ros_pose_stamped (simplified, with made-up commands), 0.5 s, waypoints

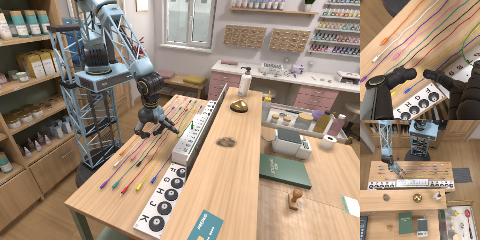R 652 -169 126, -10 8 -99, 50 86 2, 13, tips 0 -20 158, 30 125 157, 0 17 160, -30 123 158. Camera 1168 -727 682, -46 72 -52, 83 56 4
pose: {position: {x: 0.6519, y: -0.1691, z: 0.1262}, orientation: {x: -0.259, y: -0.964, z: -0.027, w: 0.058}}
gripper: {position: 0.0134}
thumb: {thumb_x: 0.0000, thumb_y: -0.0196, thumb_z: 0.1576}
index: {index_x: 0.0303, index_y: 0.1247, index_z: 0.1570}
middle: {middle_x: 0.0000, middle_y: 0.0171, middle_z: 0.1598}
ring: {ring_x: -0.0303, ring_y: 0.1233, ring_z: 0.1583}

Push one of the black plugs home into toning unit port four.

pose: {position: {x: 0.6539, y: -0.2398, z: 0.0860}, orientation: {x: -0.545, y: -0.838, z: -0.031, w: 0.005}}
gripper: {position: 0.0135}
thumb: {thumb_x: 0.0000, thumb_y: -0.0198, thumb_z: 0.1577}
index: {index_x: 0.0303, index_y: 0.1244, index_z: 0.1578}
middle: {middle_x: 0.0000, middle_y: 0.0176, middle_z: 0.1595}
ring: {ring_x: -0.0303, ring_y: 0.1250, ring_z: 0.1572}
